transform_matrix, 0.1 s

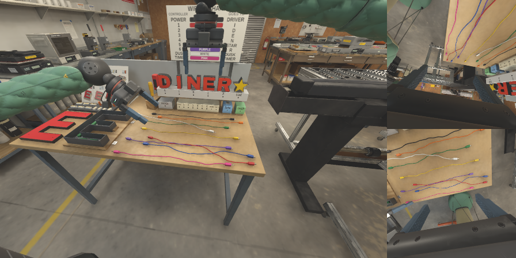R 640 51 1247, 0 0 -100, 0 -100 0, 110. L 554 243 1115, 4 -73 -68, 100 2 4, 110. Base. Head 8 38. Camera 146 17 1374, 77 11 -62, 14 -99 0
right matrix: 1.000 0.000 -0.002 0.640 0.000 -1.000 -0.002 0.051 -0.002 0.002 -1.000 1.247; gripper: 0.110
left matrix: 0.014 0.999 0.041 0.554 0.678 0.020 -0.735 0.243 -0.735 0.038 -0.677 1.115; gripper: 0.110
base: 0.000 0.000 0.000
head: 0.141 0.665

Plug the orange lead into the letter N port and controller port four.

right matrix: 1.000 0.000 -0.002 0.640 0.000 -1.000 -0.002 0.050 -0.002 0.002 -1.000 1.247
left matrix: 0.174 0.984 0.029 0.553 0.831 -0.131 -0.541 0.253 -0.529 0.118 -0.841 1.076
